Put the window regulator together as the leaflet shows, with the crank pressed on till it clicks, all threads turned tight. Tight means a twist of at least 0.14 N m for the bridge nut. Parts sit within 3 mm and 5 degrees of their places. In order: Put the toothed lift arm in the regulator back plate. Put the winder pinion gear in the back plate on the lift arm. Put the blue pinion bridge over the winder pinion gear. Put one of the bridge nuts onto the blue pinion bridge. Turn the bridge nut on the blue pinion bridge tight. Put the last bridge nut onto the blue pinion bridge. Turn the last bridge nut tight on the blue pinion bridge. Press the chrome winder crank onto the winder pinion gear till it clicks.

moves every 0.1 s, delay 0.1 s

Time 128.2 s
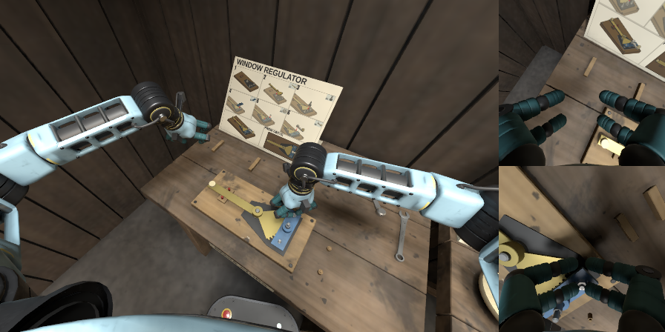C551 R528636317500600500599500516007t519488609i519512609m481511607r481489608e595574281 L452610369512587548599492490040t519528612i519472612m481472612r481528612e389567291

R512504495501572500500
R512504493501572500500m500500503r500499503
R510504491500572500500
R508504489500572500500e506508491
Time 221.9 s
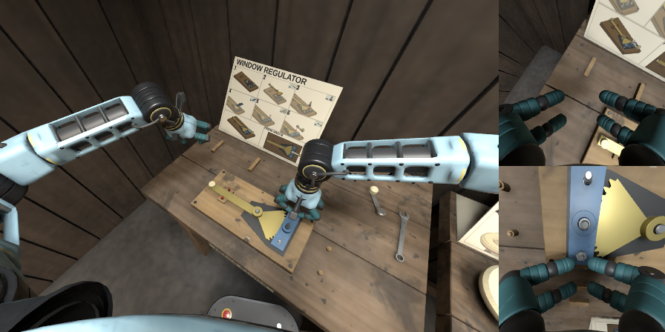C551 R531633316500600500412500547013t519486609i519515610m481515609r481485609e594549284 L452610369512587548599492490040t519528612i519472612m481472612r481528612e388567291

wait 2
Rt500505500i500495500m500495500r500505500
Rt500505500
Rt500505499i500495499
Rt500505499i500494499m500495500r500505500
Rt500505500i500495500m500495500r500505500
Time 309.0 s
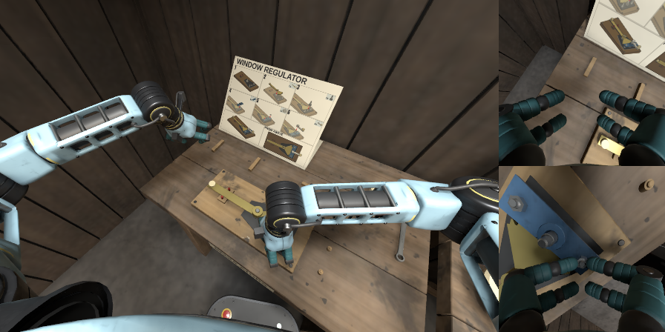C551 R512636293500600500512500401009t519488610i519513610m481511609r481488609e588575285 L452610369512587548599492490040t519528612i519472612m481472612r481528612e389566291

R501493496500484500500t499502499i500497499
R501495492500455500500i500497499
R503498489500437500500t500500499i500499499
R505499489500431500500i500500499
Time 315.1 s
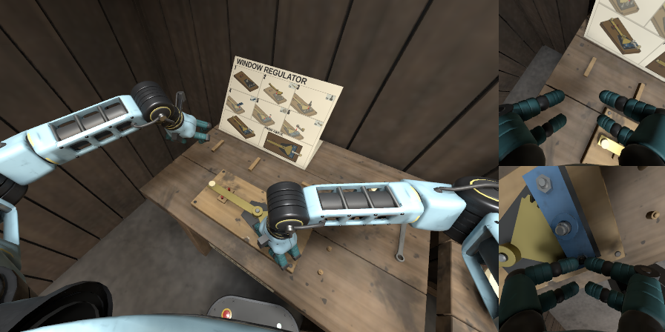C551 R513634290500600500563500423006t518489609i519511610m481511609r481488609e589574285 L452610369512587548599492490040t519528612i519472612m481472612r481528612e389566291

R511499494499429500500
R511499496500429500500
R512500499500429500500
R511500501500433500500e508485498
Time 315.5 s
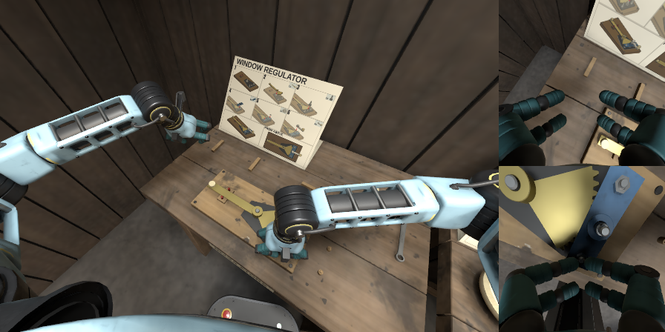C551 R517634289500600500600500499006t518489609i519511610m481511609r481488609e592569284 L452610369512587548599492490040t519528612i519472612m481472612r481528612e389566291

R508500501499454500500e505488499
R504499500500477500500
hold
hold
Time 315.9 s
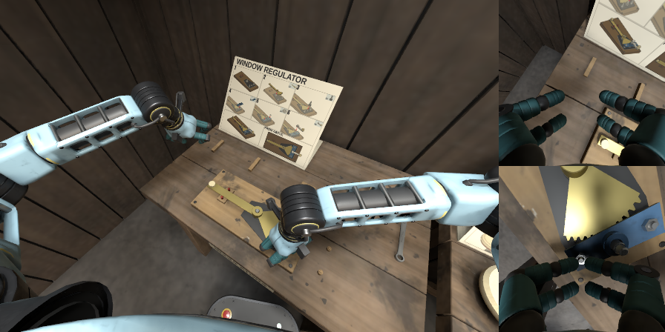C551 R519635289500600500587500549006t518489609i519511610m481511609r481488609e594565284 L452610369512587548599492490040t519528612i519472612m481472612r481528612e389567291

R501500499500500500500
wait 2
R500504499
R499508499500505501500
R496508498500525501500
R493505497500548500500i500501500
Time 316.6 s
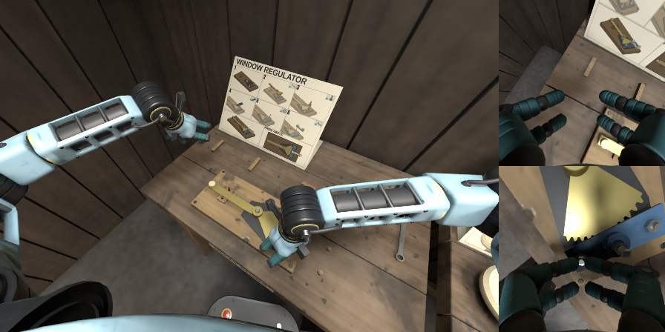C551 R519636289500600500589500546006t518489608i519511609m481511609r481488609e594566284 L452610369512587548599492490040t519528612i519472612m481472612r481528612e389567291

R490504498500564500500t501499501
R489504500499570500500
R490504502499571500500i500500501
R491503504499571500500t500499502
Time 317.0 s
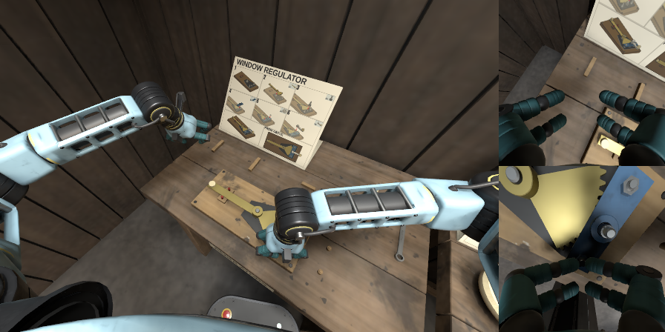C551 R516636289500600501599500484006t519489608i519512608m481511609r481488609e592571284 L452610369512587548599492490040t519528612i519472612m481472612r481528612e389567292

R492503506499571500500i500500502e492515500
R493502508500572500500e493513500
R495502509500572500500
R497501509500568500500i500499501
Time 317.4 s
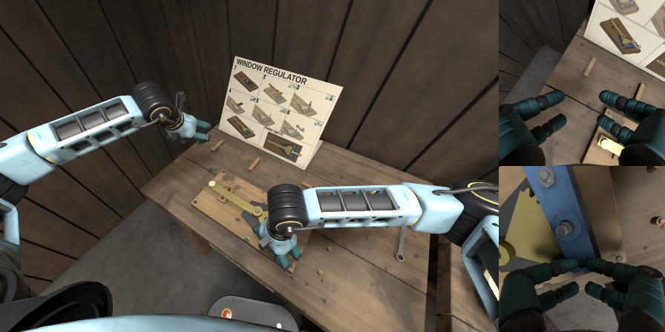C551 R513636291500600500551500414009t519488610i519512609m481511609r481488609e589576284 L452610369512587548599492490040t519528612i519472612m481472612r481528612e389567291

R499497506500547500500i500498501
R500493502500520500500t500501500
R501493497500483501500
R502496492500454501500i500498499
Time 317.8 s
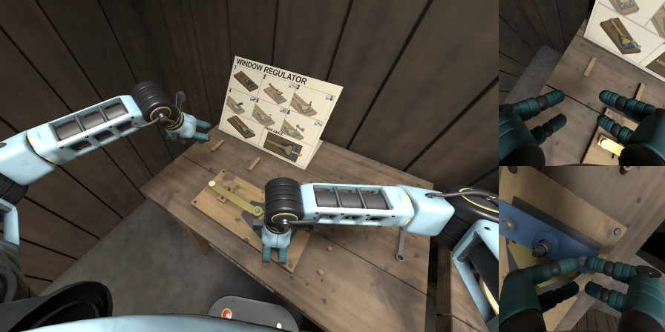C551 R512635294500600500492500400008t519488610i519512611m481511609r481488609e588579284 L452610369512587548599492490040t519528612i519472612m481472612r481528612e389566291

R504499489501437500500
R505499488501431500500i500500499
R507499490500429500500t500500499
R509499492500429500500
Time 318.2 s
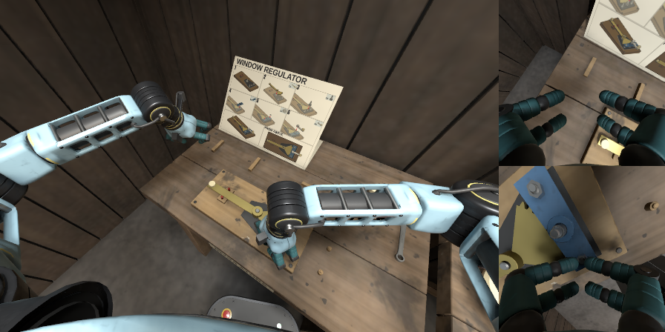C551 R513635291500600500554500416006t519489610i519511610m481511609r481488609e589575284 L452610369512587548599492490040t519528612i519472612m481472612r481528612e389566291

R511500494500429500500
R511500496500429500500
R512500499500429500500
R511500501500433500500
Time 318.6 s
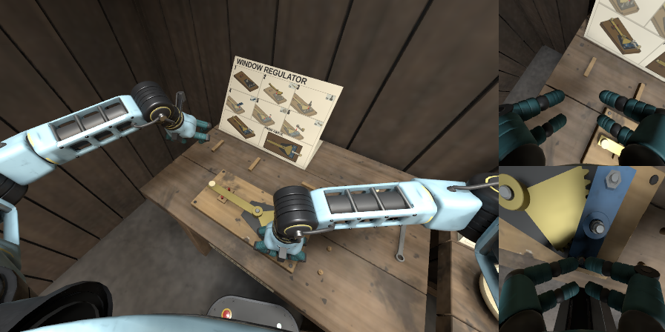C551 R516635289500600500599500488006t519489609i519511609m481511609r481488609e592570284 L452610369512587548599492490040t519528612i519472612m481472612r481528612e389566291

R508504501500454500500
R504507500500481500500
R498507498500517500500e497504501
R493504497500546500500
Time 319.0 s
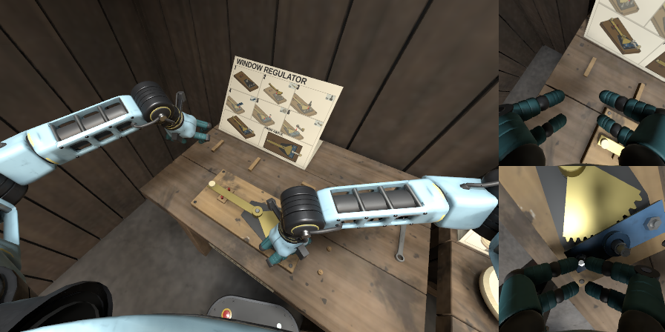C551 R519636289500600500588500547006t519489608i519511609m481511609r481488609e594567283 L452610369512587548599492490040t519528612i519472612m481472612r481528612e388566291

R490503498499564500500t500500501
R489503500499571500500t500500502
R490502502500572500500
R490502504500572500500
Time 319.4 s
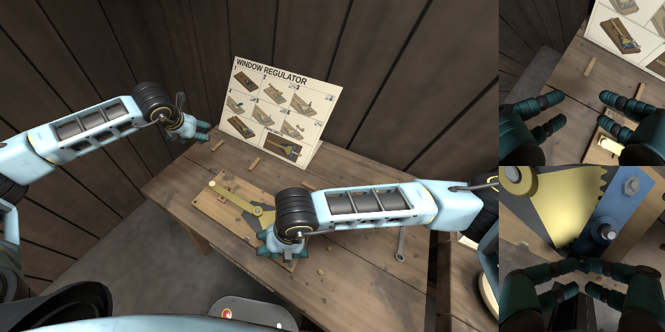C551 R516636289500600500599500485006t519489608i519511609m481511609r481488609e592571284 L452610369512587548599492490040t519528612i519472612m481472612r481528612e389567292

R492502506500572500500
R493502508499572500500i500500501
R496502509500572500500
R498502509500568500500e497513497
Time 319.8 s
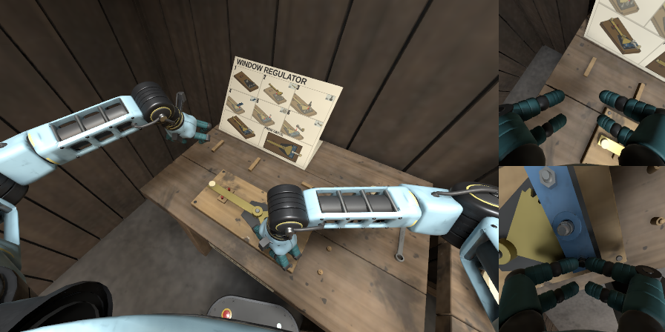C551 R513636292500600500542500409007t519489609i519512609m481511609r481488609e588579284 L452610369512587548599492490040t519528612i519472612m481472612r481528612e389567292

R499498507500548501500e499506498
R500495502500521501500
R501494497500485501500
R502496492500455500500
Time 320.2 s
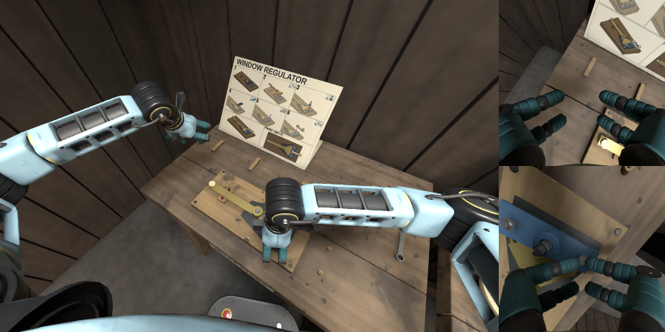C551 R512636294500600500493500400007t519489610i519512609m481511609r481488609e588580283 L452610369512587548599492490040t519528612i519472612m481472612r481528612e389567291

R503498489500437500500
R505499488500431500500t500500499
R507500490500430500500
R509500492500429500500
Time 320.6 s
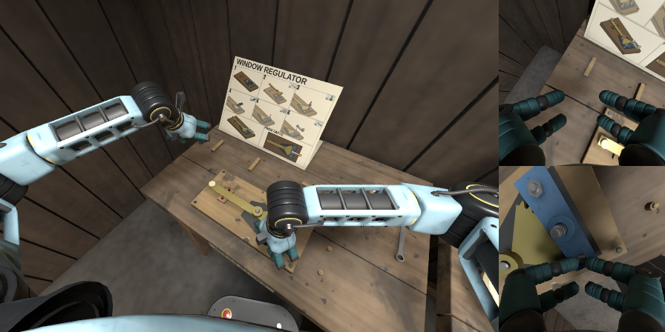C551 R513635290500600500563500422007t519489609i519512610m481511609r481488609e590575284 L452610369512587548599492490040t519528612i519472612m481472612r481528612e389567291

R511500494500429500500
R512499496500429500500
R512499499500429500500
R511499501500433500500
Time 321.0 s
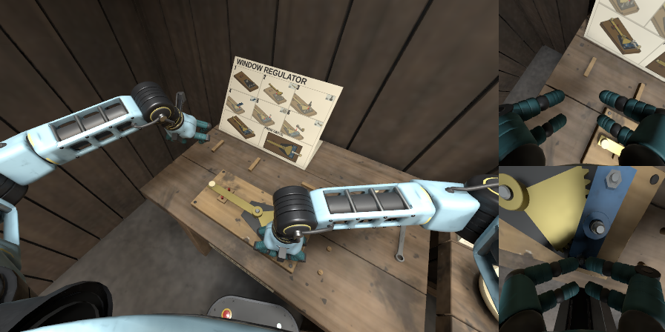C551 R516635289500600500599500488007t519489609i519512610m481511609r481488609e592571284 L452610369512587548599492490040t519528612i519472612m481472612r481528612e389567291

R508500501500453500500
R504500500
R501500499500493500500
hold
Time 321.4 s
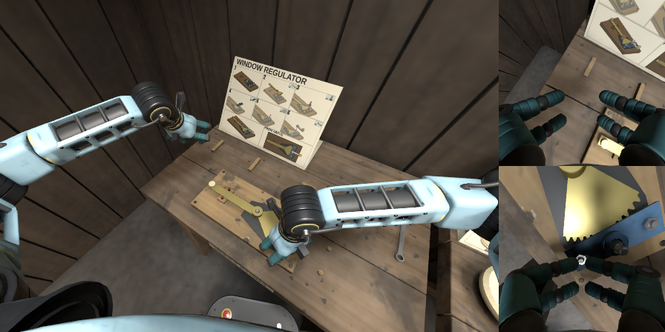C551 R519635289500600500588500548007t519489609i519512610m481511609r481488609e594567283 L452610369512587548599492490040t519528612i519472612m481472612r481528612e389567291

hold
R501504499
R501507499500505501500
R497507498500525501500
